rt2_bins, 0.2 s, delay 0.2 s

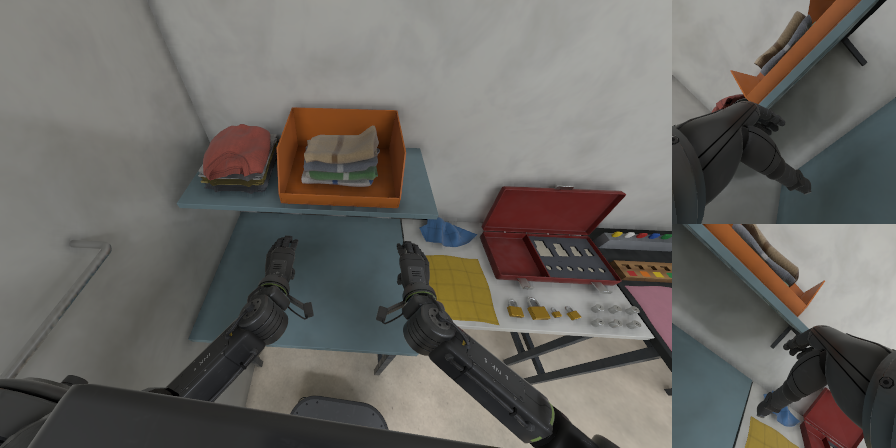R 462 -115 1064, 59 4 -81, 81 5 59, 79, tips 12 -7 104, 17 85 105, 3 85 105, -11 86 103, -23 83 88. L 444 161 1062, 59 5 -81, -81 -5 -59, 79, tips 12 7 104, 18 -85 105, 3 -85 105, -11 -86 102, -23 -84 88. Base. Head 7 50. Camera 128 9 1607, 63 8 -77, 12 -99 0

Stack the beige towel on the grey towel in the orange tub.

1 128 128 128 128 128 128 5 128 128 128 128 128 128 128 128 128 128 128 128 128 128 128 128 128 128 128 128 128 4 128 128 128 128 128 128 128 128 128 128 128 128 128 128 128 128 128 128 128 128
